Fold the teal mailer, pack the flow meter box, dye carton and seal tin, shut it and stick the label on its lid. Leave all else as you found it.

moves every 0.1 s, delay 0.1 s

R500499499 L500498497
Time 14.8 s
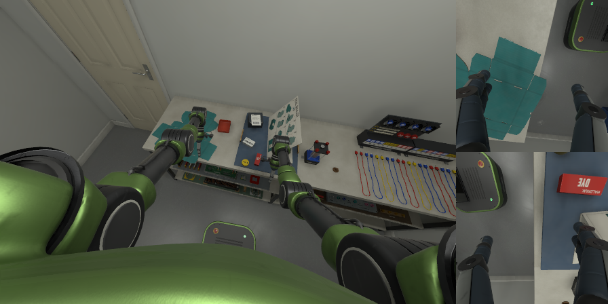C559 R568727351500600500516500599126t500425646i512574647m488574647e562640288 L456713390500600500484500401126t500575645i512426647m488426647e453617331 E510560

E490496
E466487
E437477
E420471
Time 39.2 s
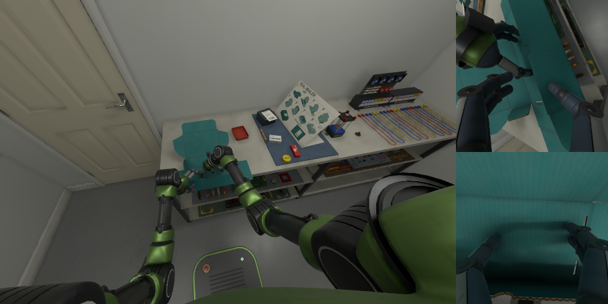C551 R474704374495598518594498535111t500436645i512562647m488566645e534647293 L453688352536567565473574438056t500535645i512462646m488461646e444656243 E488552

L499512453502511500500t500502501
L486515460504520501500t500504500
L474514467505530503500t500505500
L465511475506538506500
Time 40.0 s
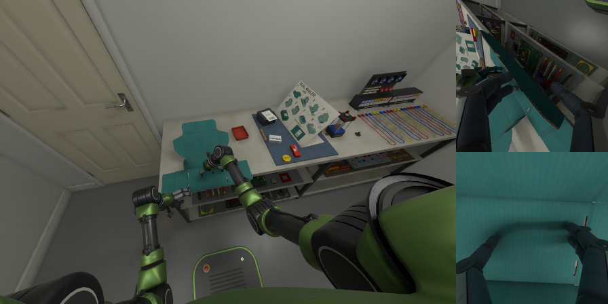C551 R474704374495598518594498535111t500436645i512562647m488566645e534647294 L441694329563566541440575471061t500540646i512462646m488461646e446656230 E488552

hold
hold
hold
L499497507500502500500
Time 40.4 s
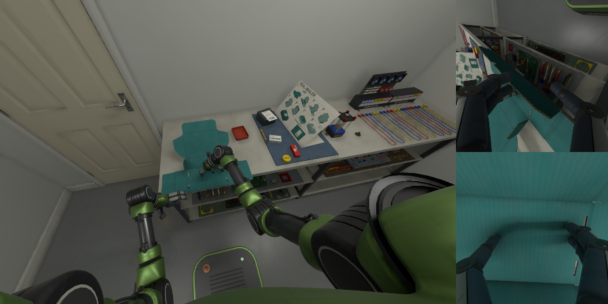C551 R474704374495598518594498535111t500436645i512562647m488566645e534647294 L438695327566567534435574481061t500540646i512462646m488461646e445656232 E488552

L496493515500503500500
L494489528500504500500
L494486538500504500500
L500486544
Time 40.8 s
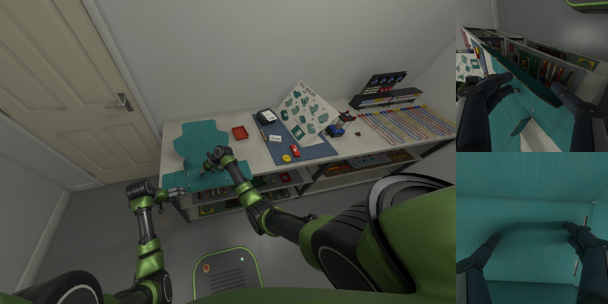C551 R474704374495598519594498535111t500436645i512562647m488566645e534647294 L436692333567567531435574483061t500540646i512462646m488461646e443656238 E488552

L509488545
L522491540
L533495533
L541502522
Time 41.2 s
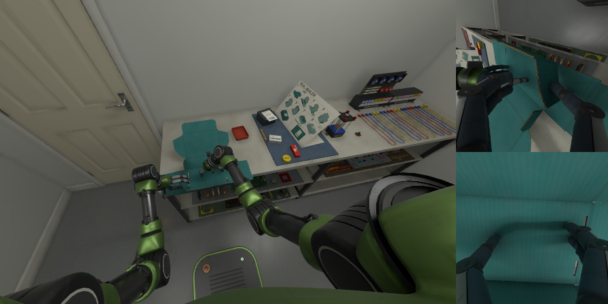C551 R474704374495598518594498535111t500436645i512562647m488566645e534647293 L441689348568567530434574484061t500540646i512462646m488461646e439654252 E488552

L544509512
L543514499
L538517490
L528514487
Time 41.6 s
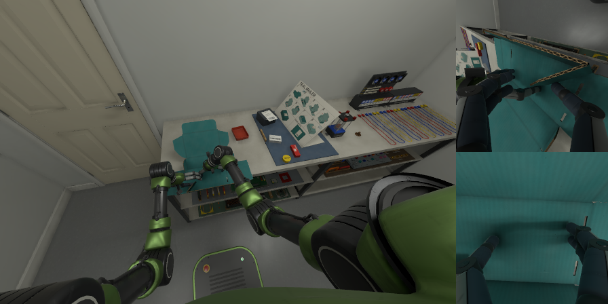C551 R474704374495598518594498535111t500436645i512562647m488566645e534647293 L455692352568567530434574484062t500540646i512462646m488461646e441654254 E488552

L516508490
L498498499
L483489507500500500500
L466482508
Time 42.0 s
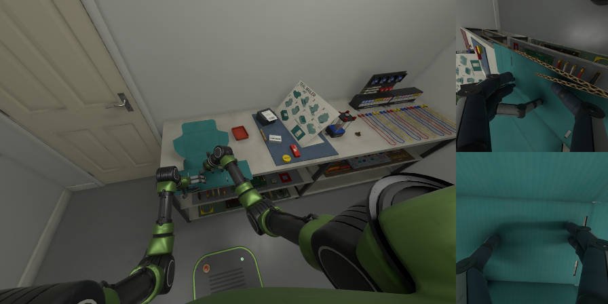C551 R474704374495598519594498535111t500436645i512562647m488566645e534647293 L459694350568567530434574485061t500540646i512462646m488461646e443655250 E488552

L454479503500499500500
L446483488501497499500
L443491474502493497500
L444503462503488493500
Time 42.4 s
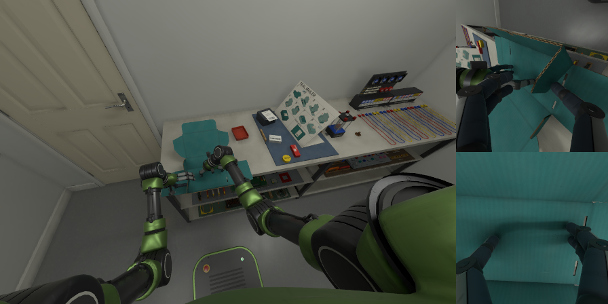C551 R474704374495598518594498535111t500436645i512562647m488566645e534647293 L443687349568566532435574484061t500540646i512462646m488461646e440654253 E488552

L446513456503483491500
L451527458504481490500
L458537466504482491500
L468541486504486493500
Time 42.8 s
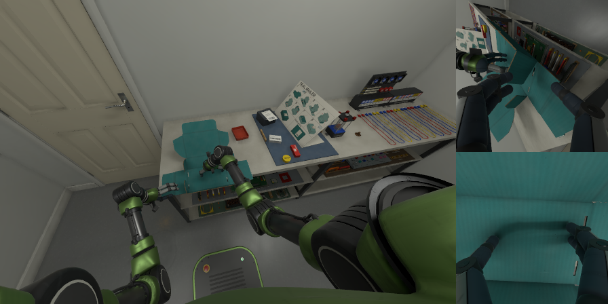C551 R474704374495598519594498535111t500436645i512562647m488566645e534647293 L424693335566557549448582475061t500540646i512462646m488461646e441656241 E488552

L477535507502491496500
L485518525501495498500
L492498533
L500475528
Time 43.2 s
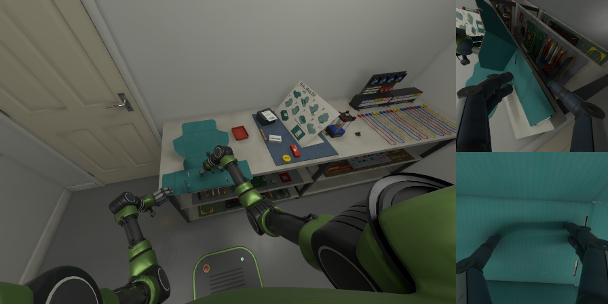C551 R474704374495598518594498535111t500436645i512562647m488566645e534647294 L416703338564551557456586473061t500540646i512462646m488461646e440656240 E488552

L507458518
L516448510
L524446507
L534450507
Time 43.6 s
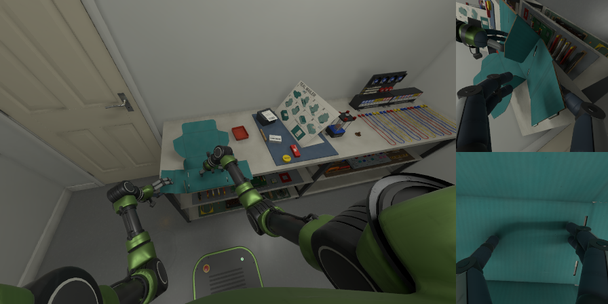C551 R474704374495598518594498535111t500436645i512562647m488566645e534647293 L418689344563552557455585472063t500541646i512462646m488461646e437655245 E488552

L541456508
L549465509
L552473510
L548482509
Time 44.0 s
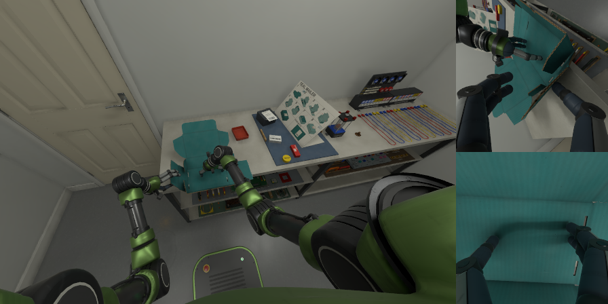C551 R474704374495598518594498535111t500436645i512562647m488566645e534647293 L433674347563552558455585472063t500541646i512462646m488461646e439655245 E488552

L536490507t500498499
L508499501t500497499
L479506495
R503510495 L455516488t500498500
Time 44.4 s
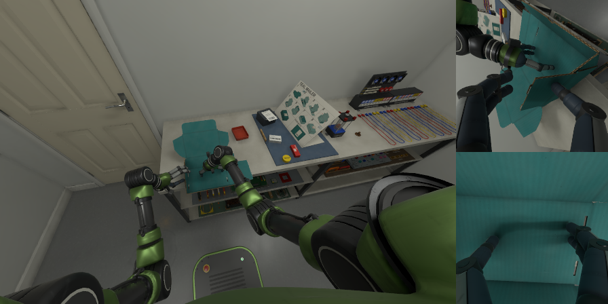C551 R474704374495598518594498535111t500436645i512562647m488566645e533647293 L442671349563552557455585472061t500540645i512462646m488461646e441655245 E488552

R503507495 L446524482
R504501495 L450532473
R504494495 L461535467t500501500
R503490496 L476530465
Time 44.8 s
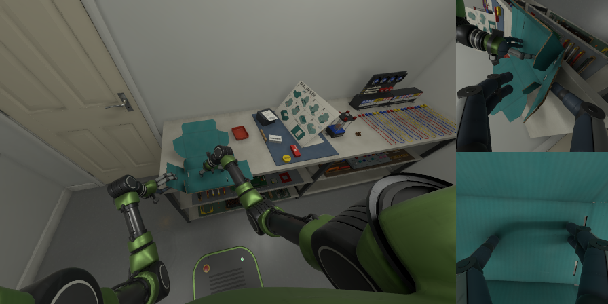C551 R475704373495598518593498536111t500436645i512562647m488566646e534647293 L425680342564551557456586473060t500539645i512462646m488461646e440655243 E488552

R502487498 L488521470
R502490498t500499500i500501500 L496511480
hold
R501499500
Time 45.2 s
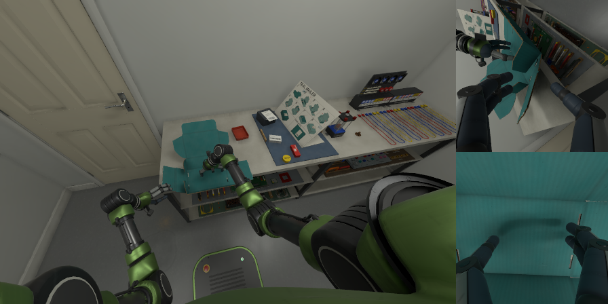C551 R475700372495598518593498536109t500436645i512562647m488563647e534648292 L420687332564551557456586473061t500539645i512462646m488461646e443656236 E488552

hold
hold
L501499499
hold
L501498498
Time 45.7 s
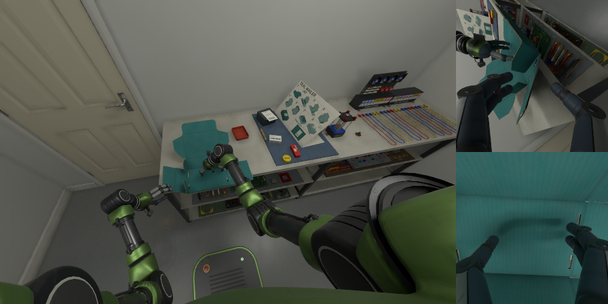C551 R475700372496598517593498536110t500436645i512563647m488563647e534647292 L420687332564552557456585472061t500539645i512462646m488461646e443656236 E488552

hold
hold
hold
R503498500504495500500t500505500i500497500m500496500 L506492497500495496500
R506496502509488500500t500512500i500489500m500488500 L513483496500489491500
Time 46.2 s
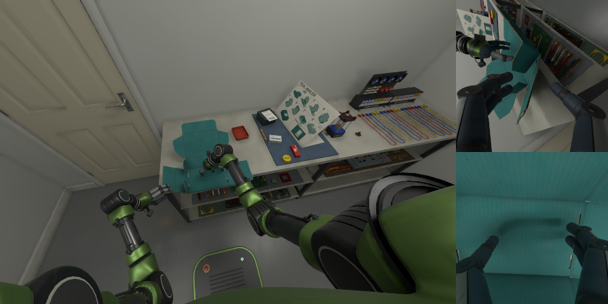C551 R475700372496598517593498536110t500436645i512563647m488563647e534647292 L420687332564552557456585472061t500539645i512462646m488461646e443656236 E488552

R511493507516477500500t500512500i500489500m500488500 L523470498498479483500
R516490512522468499500t500512500i500489500m500488500 L531462502495471476500
R520486520526462498500t500512500i500489500m500488500 L533462512490466472500
R522484527528458497500t500511500i500489500m500489500 L532470523485463471500
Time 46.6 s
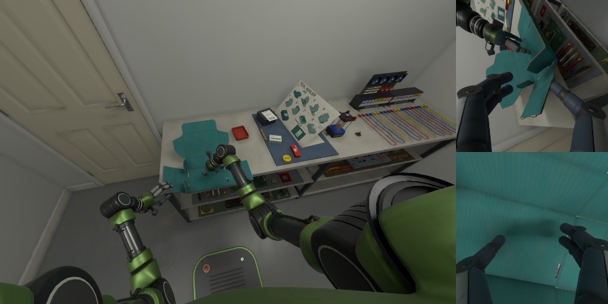C551 R478698375490594532582490556085t500449645i512552647m488550647e537649290 L427678332558542570479590463061t500539645i512462646m488461646e447656230 E488552

R524483533527456496500t500505500i500496500m500495500 L530483534480462472500
R525482536526454495500t500504500i500495500m500496500 L529494542477462474500
R527482536524453494500i500498500m500498500 L530505546473463477500
R529482535522452494500t500508499i500494499m500494499 L533513548471463479500
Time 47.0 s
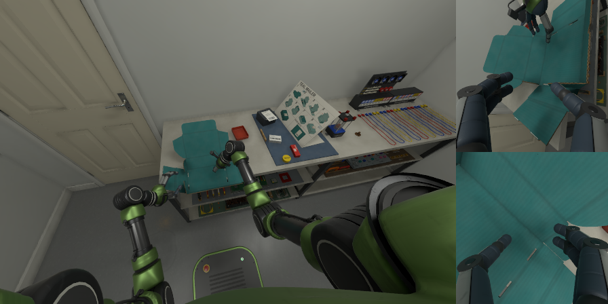C551 R485693385473582550549467581067t500458645i512543647m488541647e539649292 L436670342539541582524582448061t500539645i512462646m488461646e446656231 E488552

R532484533520452495500t500502500i500499500m500499500 L537519546469462481500
R533486530519451495500t500499500i500499500 L540523543468462483500
R535489526518450496500 L541525536467462485500
R534493522518450496500 L540527529467462487500
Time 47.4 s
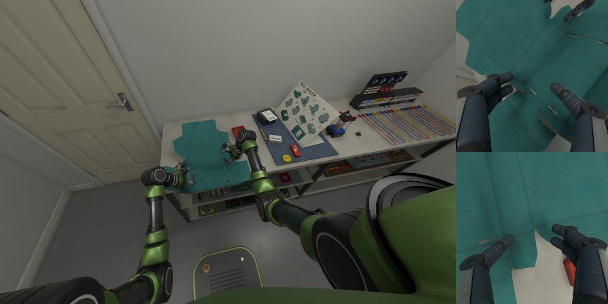C551 R496686399445570545490440580060t500462645i512540647m488538646e543643303 L449677360512567573572546447061t500539645i512462646m488461646e443655246 E488552

R532498518518450497500 L534529520468461488500
R528505514519451496500 L525532511469461489500
R522514511522453496500 L510534501472463490500
R515522508523456495500 L498536495476467491500
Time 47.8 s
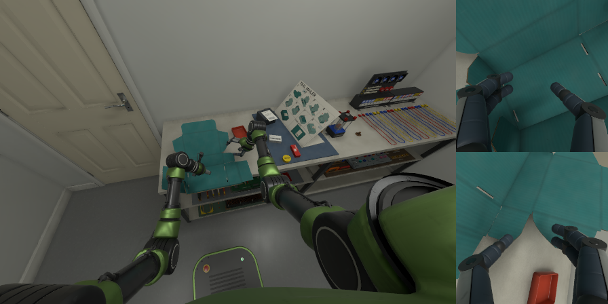C551 R506685405428565523452428550062t500460645i512540647m488539647e547635316 L460686368497588547594519471061t500539645i512462646m488461646e445651263 E488552

R507524505522463495500 L492534493484477493500
R502522504518472496500 L492531494491486496500
R499514502512484497500 L495525496496494498500
R499507500506493499500 L497520497
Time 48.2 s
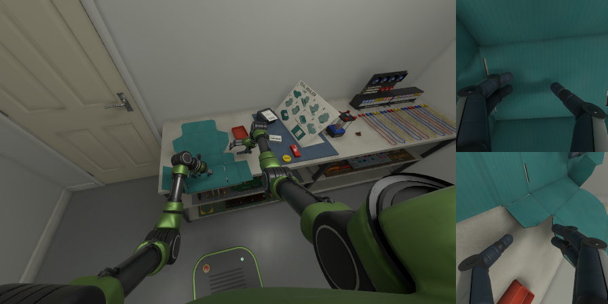C551 R511693408424565502435424499062t500460645i512540647m488539647e547630322 L460699366494598519600505504061t500539645i512462646m488461646e445649268 E488552

L499513499
L499514499t500502501
hold
L498514499t500502502m500500501
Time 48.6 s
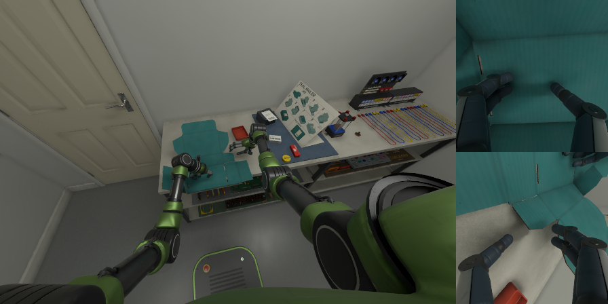C551 R511696410425566499434426487062t500460645i512540647m488539647e547630323 L459704367496598518600503507060t500538644i512462646m488461646e444649270 E488552

Lt500503502
Lm500500502
Lt500503502
Lt500504502m500500502
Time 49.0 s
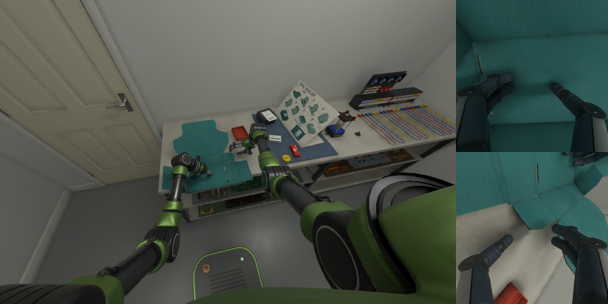C551 R510696410425566500434426487062t500460645i512540647m488539647e547629324 L459703367496598517600503507060t500539645i512462646m488461646e444649271 E488552

Lt500504502
R498500501 Lt500504502
R498500502
Lm500499502
Lt500505502
R499501501
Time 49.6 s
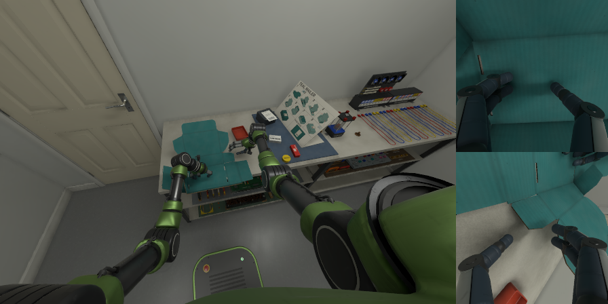C551 R510696410425566500434426487062t500460645i512540647m488539647e547629325 L459703367497598517600502507060t500539646i512462646m488462646e444649271 E488552

hold
hold
R492500498 Lt500506501m500498501
R484498494
R475495486
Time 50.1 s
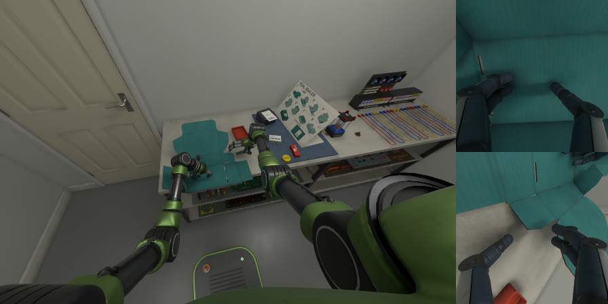C551 R509696410425566500434426487062t500460645i512540647m488539647e546629324 L459703367497598517600502507060t500539646i512462646m488462647e444649271 E488552

R471491479
R476487470 Lm500497501
R482482464 Lt500506500
R483480461
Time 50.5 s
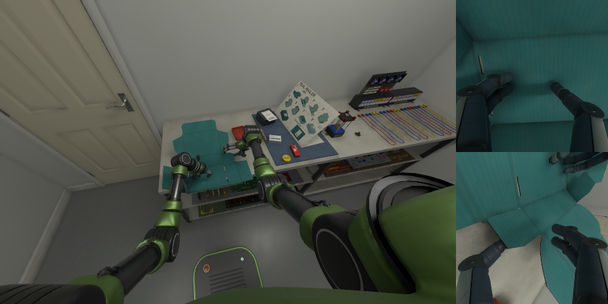C551 R500692402425567500434426487063t500460645i512540647m488539647e543636317 L459703367497599517600502507061t500539646i512462646m488462646e444649271 E488552

R477481463
R468488469 Lt500506501m500496502
R460497476 Lt500507501
R455509486
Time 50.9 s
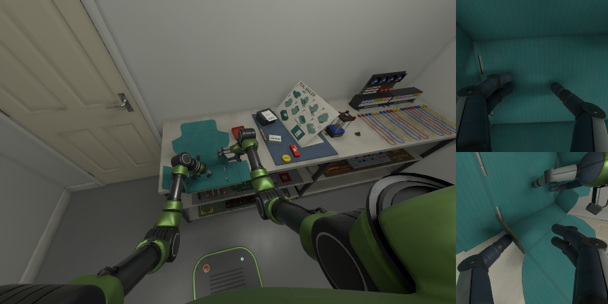C551 R491686389425567500434426487063t500459645i512540647m488539647e541644305 L459703367496598517600503507061t500539645i512462646m488462646e444649271 E488552

R455517495
R462521504t500502501 Lm500495502
R472519508
R487510507 Lt500507502
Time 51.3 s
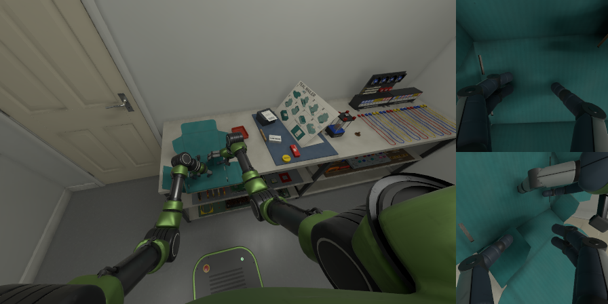C551 R477691387425566499434426487062t500460646i512540647m488539647e536643304 L459703367496598517600503507061t500540645i512462646m488462646e444649271 E488552

R501499501 Lm500494502
R520486498
R535479497t500499499
R547479502 Lm500493501
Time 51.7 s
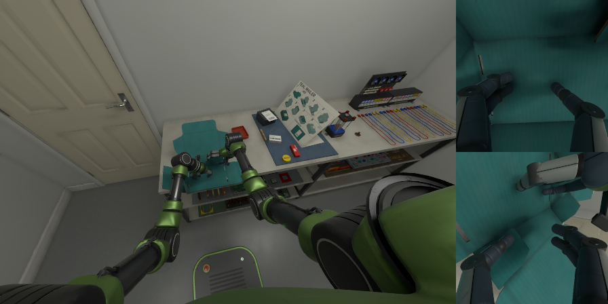C551 R478690388425566500434426487061t500461646i512540647m488539647e536642305 L459703367496598517600503507061t500540646i512462646m488462647e444649271 E488552

R553484504
R555492493
R555500476 Lt500508501m500493501
R553505458
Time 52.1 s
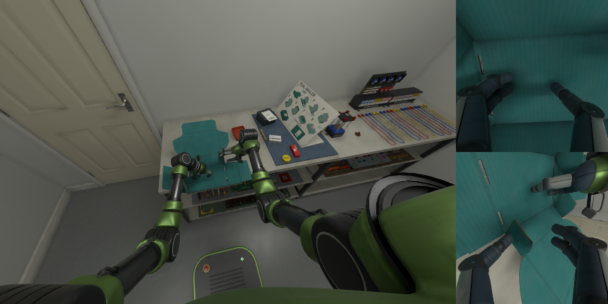C551 R497685386425566500434426487062t500460645i512540647m488539647e543645302 L459703367497598517600502507061t500539646i512462646m488462646e444649271 E488552

R551507448 Lm500492501
R546509441
R539512438 Lt500509501
R523517439
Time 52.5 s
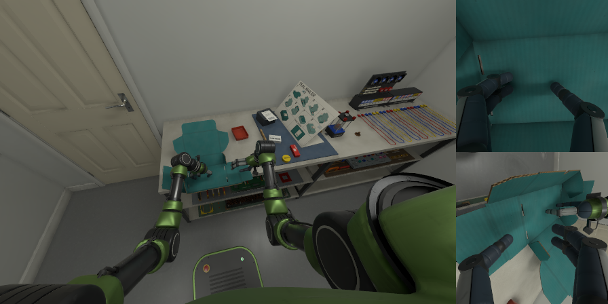C551 R515687368425566500434426487062t500460645i512540647m488539647e550653284 L459703368497598517600502507061t500539646i512462646m488462646e444649271 E488552

R508520443
R493517457
R486511473
R487506488 Lm500491501
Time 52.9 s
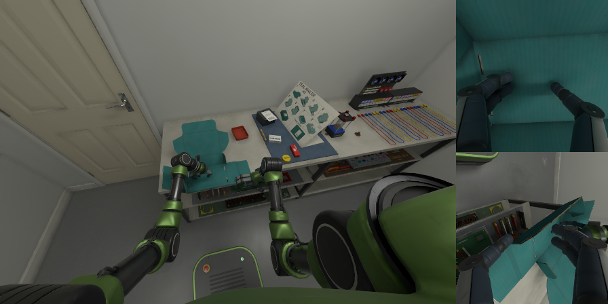C551 R518693349425566500434426487062t500460645i512540647m488539647e552656264 L459703368497598517600502507061t500539646i512462646m488462646e444649271 E488552

Lt500510500
hold
Lm500491502
Lm500490502
